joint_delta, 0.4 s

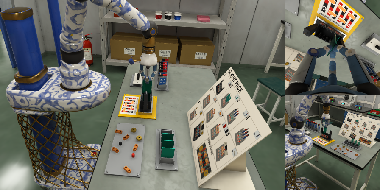R joints -122 -25 -112 120 -30 53 -62, 431 -9 144, 1 -1 -100, 2 100 -1, 0, tips 0 -9 147, 6 4 146, -6 4 146. Torso joints 528. Base. Camera 440 -977 658, -3 85 -53, 100 6 4

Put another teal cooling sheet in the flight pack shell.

R478491483504481493520510t500519489i485485488m514486488 B500500500
